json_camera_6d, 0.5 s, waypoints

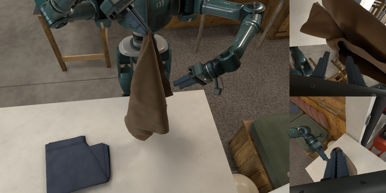R -3 -190 612, 65 70 29, -49 68 -55, 2. L 140 -48 874, -78 36 52, -61 -22 -76, 36. Base. Camera 1086, 0 -58 -82
{"right": {"position": [-0.003, -0.190, 0.612], "rotation": [0.582, -0.219, -0.783, -0.489, 0.675, -0.552], "gripper": 0.002}, "left": {"position": [0.140, -0.048, 0.874], "rotation": [0.163, 0.906, -0.390, -0.608, -0.219, -0.763], "gripper": 0.036}, "base": [0.000, 0.000, 0.000]}

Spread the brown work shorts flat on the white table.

{"right": {"position": [-0.003, -0.191, 0.612], "rotation": [0.581, -0.220, -0.783, -0.490, 0.674, -0.553], "gripper": 0.000}, "left": {"position": [0.134, -0.047, 0.875], "rotation": [0.180, 0.922, -0.342, -0.604, -0.171, -0.779], "gripper": 0.036}, "base": [0.000, 0.000, 0.000]}
